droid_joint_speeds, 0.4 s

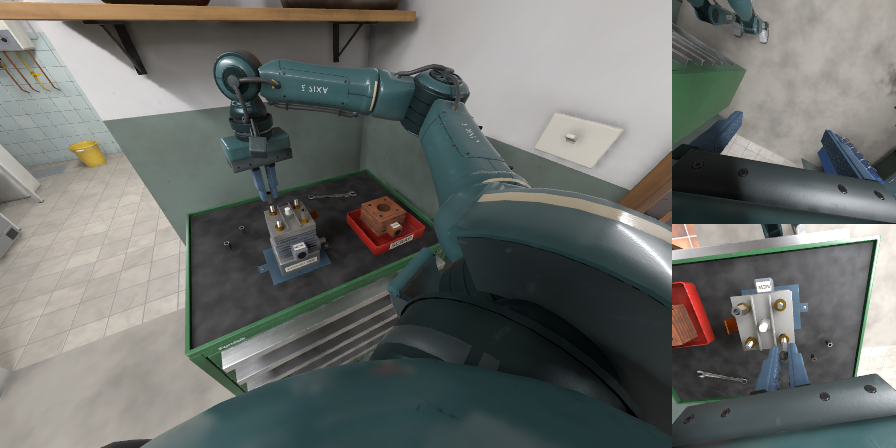R joints 107 50 -94 99 -78 97 -119, 466 -245 197, 1 0 -100, 21 98 0, 12. L joints 1 116 14 106 119 -96 21, 351 416 275, 0 0 -100, 0 100 0, 110. Torso joints 488. Base. Head -46 42. Camera 87 -60 463, 52 -53 -67, -72 -70 0

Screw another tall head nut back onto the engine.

[-0.02, 0.01, 0.00, 0.01, -0.01, -0.01, -0.02, 1.00, 0.01, 0.00, 0.00, 0.00, 0.00, 0.00, 0.00, 0.00, 0.000, 0.000, 0.000, 0.000, 0.00, 0.00]
